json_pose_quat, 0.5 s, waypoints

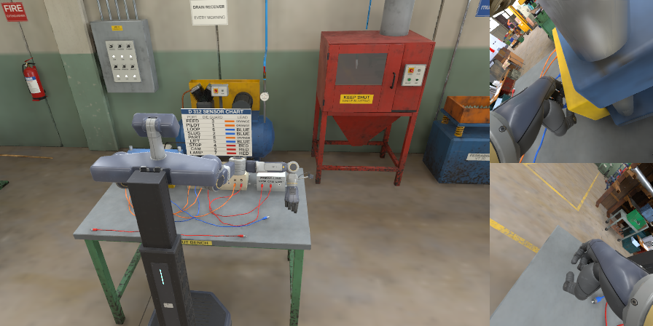R 282 -614 77, 1 -3 -100, -100 -2 -1, 9, tips 17 30 106, 18 64 108, 7 44 74, -10 40 66, -22 39 59. L 519 200 43, 3 4 -100, 10 -99 -4, 0, tips 15 -38 104, 18 -59 108, 6 -44 63, -10 -42 56, -22 -42 51. Base. Camera -1164 -545 1232, 85 12 -51, 12 -99 -3
{"right": {"position": [0.282, -0.614, 0.077], "rotation": [0.008, 0.715, -0.698, 0.012], "gripper": 0.009, "thumb": [0.017, 0.030, 0.106], "index": [0.018, 0.064, 0.108], "middle": [0.007, 0.044, 0.074], "ring": [-0.010, 0.040, 0.066], "little": [-0.022, 0.039, 0.059]}, "left": {"position": [0.519, 0.200, 0.043], "rotation": [0.019, -0.999, -0.049, -0.014], "gripper": 0.000, "thumb": [0.015, -0.038, 0.104], "index": [0.018, -0.059, 0.108], "middle": [0.006, -0.044, 0.063], "ring": [-0.010, -0.042, 0.056], "little": [-0.022, -0.042, 0.051]}, "base": [0.000, 0.000, 0.000]}

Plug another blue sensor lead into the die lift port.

{"right": {"position": [0.284, -0.614, 0.077], "rotation": [0.008, 0.715, -0.699, 0.011], "gripper": 0.008, "thumb": [0.017, 0.031, 0.106], "little": [-0.022, 0.039, 0.060]}, "left": {"position": [0.526, 0.198, 0.043], "rotation": [0.021, -0.999, -0.039, -0.021], "gripper": 0.001, "thumb": [0.020, -0.054, 0.095], "index": [0.022, -0.041, 0.096], "little": [-0.021, -0.041, 0.051]}}
